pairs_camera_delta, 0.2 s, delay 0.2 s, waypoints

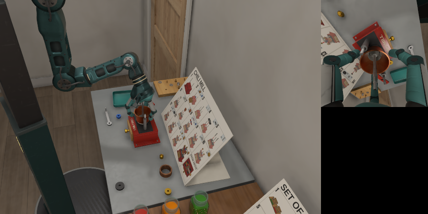R -76 21 1304, -3 72 69, -72 -50 49, 78, tips 0 -47 152, 41 24 153, -41 24 152. Base. Camera 1025, 3 -74 -67

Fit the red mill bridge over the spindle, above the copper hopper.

position x=+2 y=-48 z=-44 rotation rx=-0.2 ry=+0.1 rz=-0.2 grip=-1 thumb thumb_x=+0 thumb_y=+0 thumb_z=+0 index index_x=+1 index_y=+0 index_z=+0 middle middle_x=+0 middle_y=+0 middle_z=+0 | base forward=+0 left=+0 turn_left=+0.0
